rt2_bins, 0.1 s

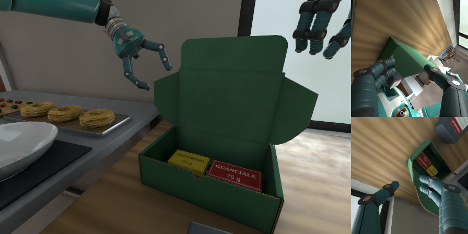R 553 -85 276, 1 20 -98, -67 72 14, 43, tips 0 -31 146, 12 29 147, -12 30 146. L 588 246 211, -6 -71 -70, 49 -63 60, 60, tips 0 40 145, 12 -38 147, -12 -38 147. Base. Head 21 21. Camera 194 34 261, 87 34 -36, 37 -93 0

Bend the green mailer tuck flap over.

0 130 130 130 116 120 156 186 128 129 128 128 127 128 128 127 128 128 128 128 128 128 128 132 128 128 128 128 128 128 128 128 128 128 128 128 128 128
